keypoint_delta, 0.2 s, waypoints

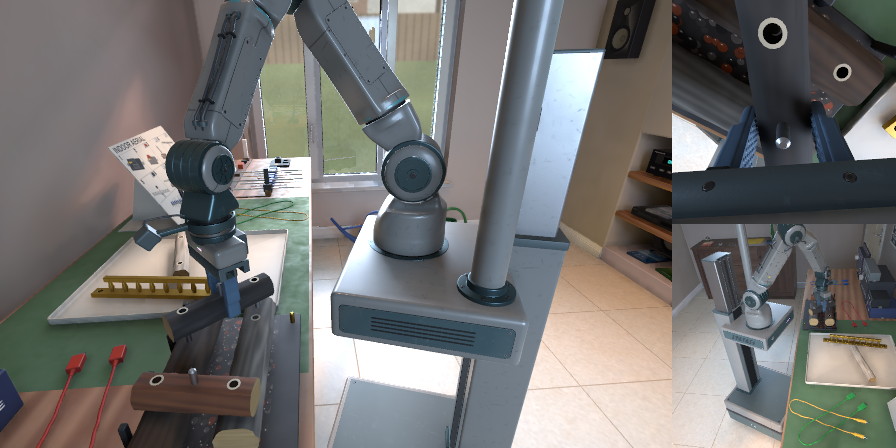R -186 343 467, 0 100 0, -68 0 74, 41. Base. Camera 461, -1 41 91, 100 2 0

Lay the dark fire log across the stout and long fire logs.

R500513500473499529527499470 B500500500
